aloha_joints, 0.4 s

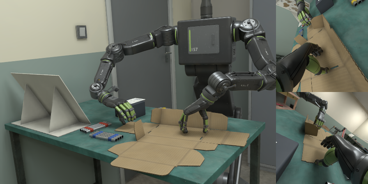R joints 71 53 -109 64 -6 56 70, 493 -254 32, 3 45 -89, 28 85 44, 61, tips 15 9 125, 21 84 125, 4 84 125, -12 85 122, -28 87 109. L joints 45 23 -50 77 73 -73 -52, 496 62 18, 0 3 -100, -6 100 3, 62, tips 15 -9 125, 22 -90 125, 3 -82 125, -12 -85 121, -27 -84 111. Torso joints 422. Base. Camera 1549 376 399, -86 -47 -19, -46 88 -6
[0.792, 0.396, -0.868, 1.347, 1.277, -1.272, -0.908, 0.64, 0.015, -0.009, 0.125, 0.022, -0.090, 0.125, 0.003, -0.082, 0.125, -0.012, -0.085, 0.121, -0.027, -0.084, 0.111, 1.244, 0.921, -1.904, 1.110, -0.104, 0.984, 1.224, 0.63, 0.015, 0.009, 0.125, 0.021, 0.084, 0.125, 0.004, 0.084, 0.125, -0.012, 0.085, 0.122, -0.028, 0.087, 0.109, 0.422, 0.000, 0.000, 0.000]

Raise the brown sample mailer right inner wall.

[0.789, 0.384, -0.896, 1.315, 1.249, -1.279, -0.907, 0.66, 0.015, -0.009, 0.125, 0.019, -0.082, 0.126, 0.006, -0.092, 0.127, -0.012, -0.085, 0.121, -0.027, -0.087, 0.109, 1.234, 0.919, -1.884, 1.113, -0.082, 0.996, 1.222, 0.52, 0.017, 0.012, 0.124, 0.021, 0.085, 0.125, 0.004, 0.084, 0.125, -0.012, 0.085, 0.122, -0.028, 0.087, 0.109, 0.422, 0.000, 0.000, 0.000]
